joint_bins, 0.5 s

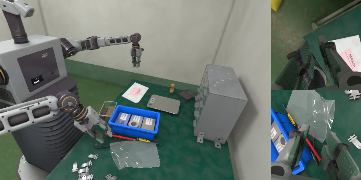R joints 92 60 -94 121 72 -60 119, 571 -141 137, 45 29 -84, -65 -54 -53, 36. L joints -38 78 51 98 84 -99 78, 438 640 153, 8 -2 -100, 98 -20 8, 20. Torso joints 222. Camera 843 -539 667, -27 80 -53, 94 35 5

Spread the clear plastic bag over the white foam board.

103 138 123 121 86 158 164 82 128 128 128 128 128 129 128 45 129
